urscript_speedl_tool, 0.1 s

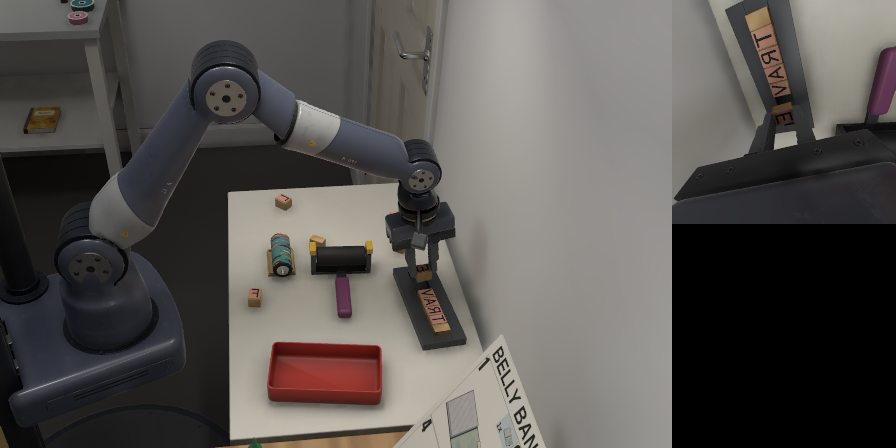R 168 936 1061, 13 99 4, -97 13 -21, 27. Base. Camera 1000, 1 62 78, 100 -1 0

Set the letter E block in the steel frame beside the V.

speedl(in_tool([0.003, 0.001, 0.011, 0.00, 0.00, 0.00]), a=5)
rq_move(218)
set_base([0.000, 0.000, 0.00])
